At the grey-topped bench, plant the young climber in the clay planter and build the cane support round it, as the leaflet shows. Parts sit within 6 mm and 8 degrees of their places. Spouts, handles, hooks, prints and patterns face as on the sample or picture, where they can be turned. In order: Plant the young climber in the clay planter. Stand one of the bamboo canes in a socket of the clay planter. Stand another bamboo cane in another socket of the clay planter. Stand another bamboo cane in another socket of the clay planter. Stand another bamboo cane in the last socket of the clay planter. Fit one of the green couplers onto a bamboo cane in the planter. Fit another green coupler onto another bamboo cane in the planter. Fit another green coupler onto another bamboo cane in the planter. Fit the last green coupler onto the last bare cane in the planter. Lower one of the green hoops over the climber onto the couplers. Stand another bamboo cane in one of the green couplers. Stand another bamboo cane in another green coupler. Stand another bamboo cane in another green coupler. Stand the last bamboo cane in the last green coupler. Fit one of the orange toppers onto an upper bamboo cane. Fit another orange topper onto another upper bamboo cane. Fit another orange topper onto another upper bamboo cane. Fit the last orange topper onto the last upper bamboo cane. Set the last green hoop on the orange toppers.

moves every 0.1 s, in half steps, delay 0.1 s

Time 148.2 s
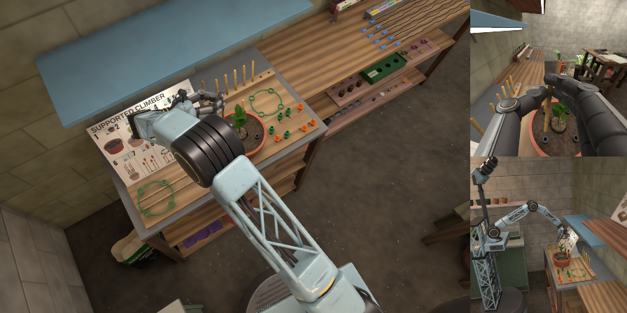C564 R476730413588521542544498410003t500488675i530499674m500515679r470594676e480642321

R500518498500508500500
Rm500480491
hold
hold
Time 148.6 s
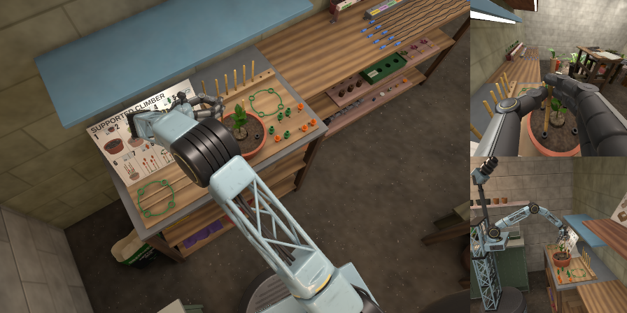C564 R476732413590521539540498409003t500488676i530499674m500515679r470594676e479646322

hold
hold
hold
R500504502
R501510504
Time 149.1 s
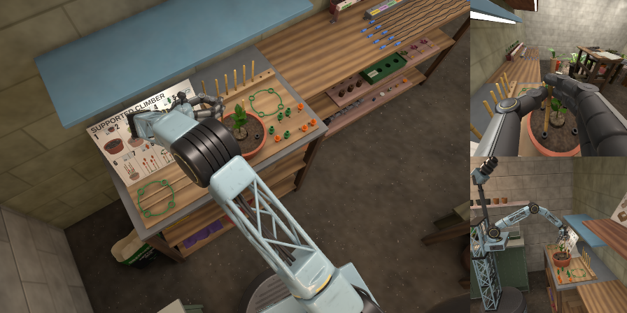C564 R476733413590521539541498409003t500488676i530499674m500515679r470594676e479646322

R501514504
R500516502
R500518500
R500518500
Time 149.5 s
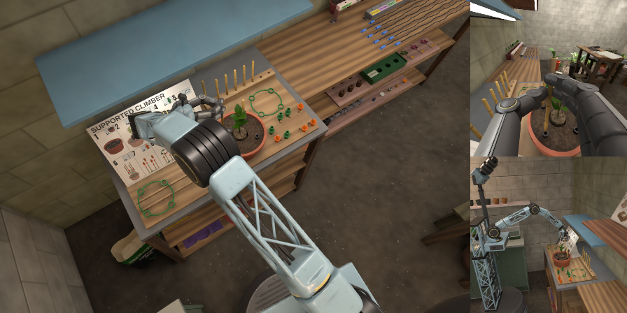C564 R476736413590521539541498409003t500488676i530499674m500515679r470594676e478649323

R500516500
R502514500
R502514500
R500512500
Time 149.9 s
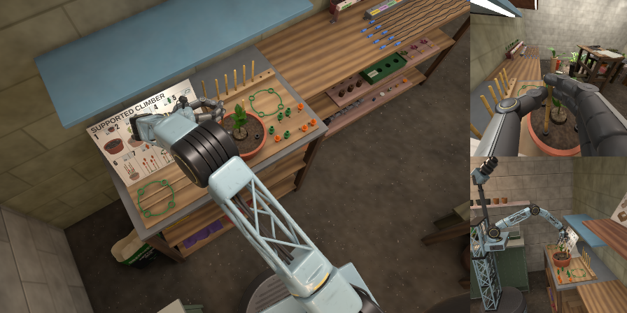C564 R476739414590521539541498409003t500488676i530499674m500515679r470594676e478651324

R500508500
hold
hold
R500508500
R500510500
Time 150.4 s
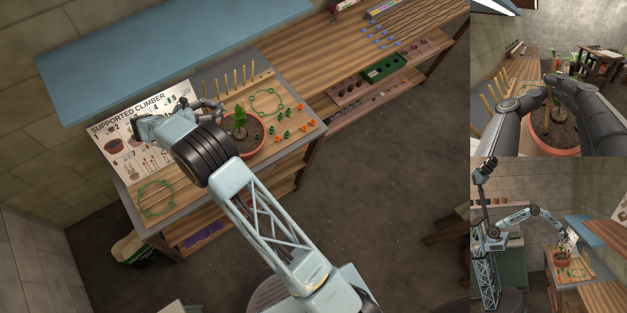C564 R476740414590521539541498409003t500488676i530499674m500515679r470594676e478652324

hold
hold
R500508500
R500512500
hold
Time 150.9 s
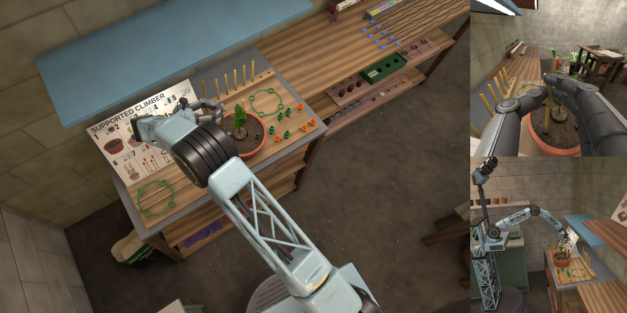C564 R476741414590521539541498409003t500488676i530499674m500515679r470594676e477653324

Rt500510496m500479491
hold
hold
R500516500
R500526500
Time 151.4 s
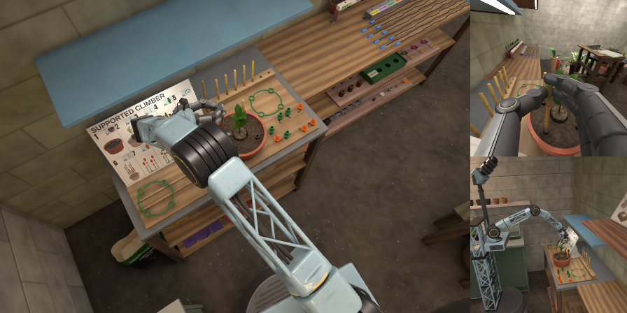C564 R476742414590521539541498409003t500488676i530499674m500515679r470594676e477653325

R500532500
R500536500
R502538500
R500538500
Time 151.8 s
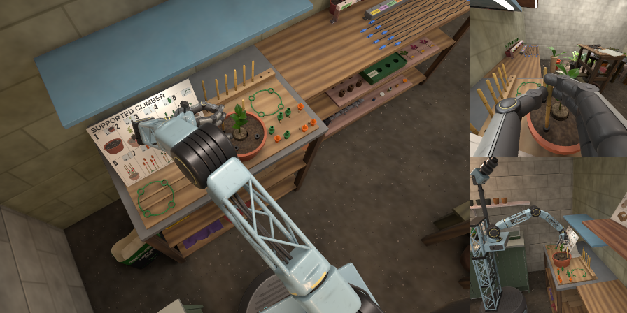C564 R476747414590521539540498409003t500488676i530499673m500515679r470594676e476658326

R500530500
R502524500
R502524500t500513494m500484494
hold
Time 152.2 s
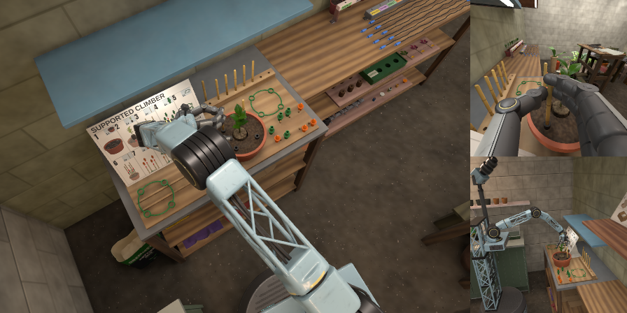C564 R475749414590520540541499409003t500488675i530499673m500515679r470594676e476659326

R502518500
R502512500
R502508500
R502506500
R502504500
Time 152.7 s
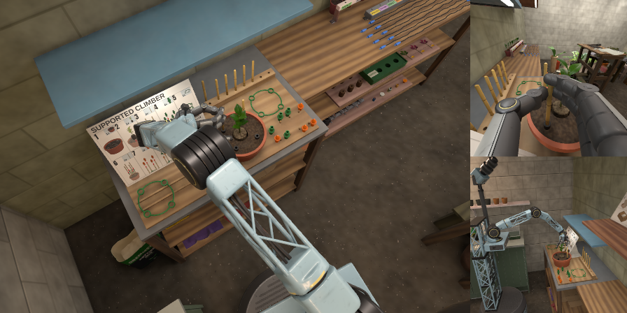C564 R475749414590520539541498409003t500488675i530499673m500515680r470594676e476659326

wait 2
Rt500506497m500491497
R502504500t500501500m500499500
R502500500t500499500i500501500m500501500
R498496498
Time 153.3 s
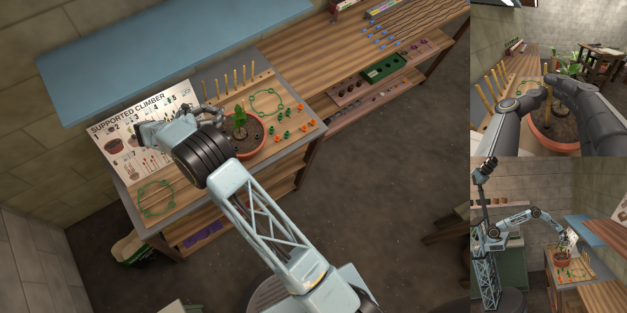C564 R475749414590521539541498409006t500487676i530500673m500517680r470594676e476658326

R485492492t500499499i500502500m500500499
R469488484500498500500i500502500m500501499
R467482481500492500500t500495500i500506501m500504499r500502499
R477474481502484500500t500491501i500514503m500506499r500515492
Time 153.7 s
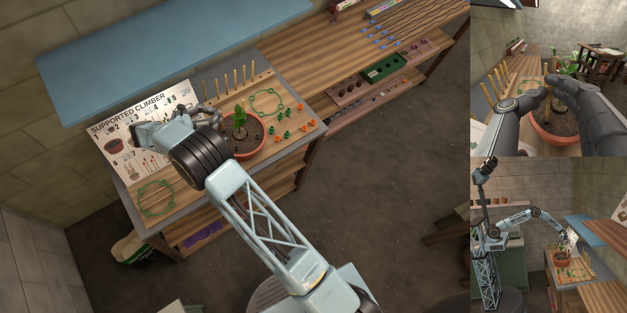C564 R470747411588521542543498410009t500485675i530502674m500518679r470595676e474656323

R496454484502476498500t500491501i500517504r500520489
R510436488502468498500i500514503m500502499r500517490
R524428500504464497500r500514490
R534430513504464497500i500504501r500511491
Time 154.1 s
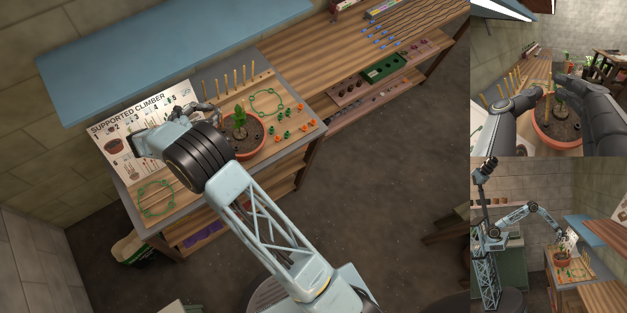C564 R471734410577518561562499422022t500477676i530519677m500522678r470616664e478637316

R542440526502464498500r500508493
R546448535502464498500r500505496
R549458541502464500500m500499500
R552466549502464500500i500501500
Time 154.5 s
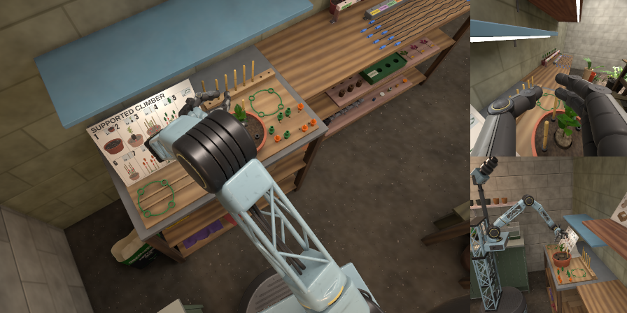C564 R481723417558516580581499441022t500476676i530521678m500522678r470625657e489620311

R553476553502464500500
R551484557502464500500
R550490559502464500500
R550496559500464500500
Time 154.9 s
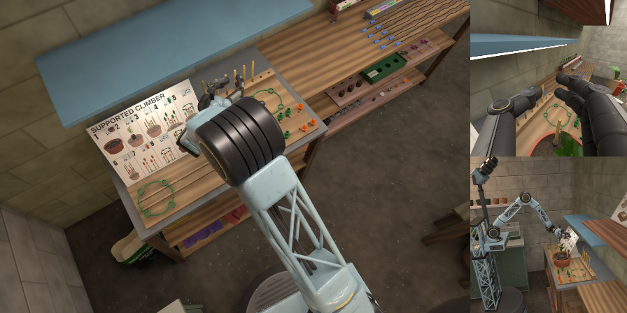C564 R491719429536515592593499464021t500476676i530522678m500521678r470625657e500612311

R547502557500464502500
R545508556500466502500
R539512555500466500500
R537514555500468500500
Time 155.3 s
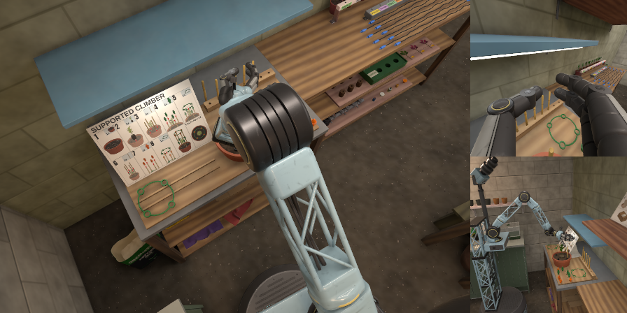C564 R500720441512515598599499488021t500476676i530522678m500521678r470625657e511610317

R536516553498468500500
R536520553498468500500
R535522553500468502500
R532526552498468502500
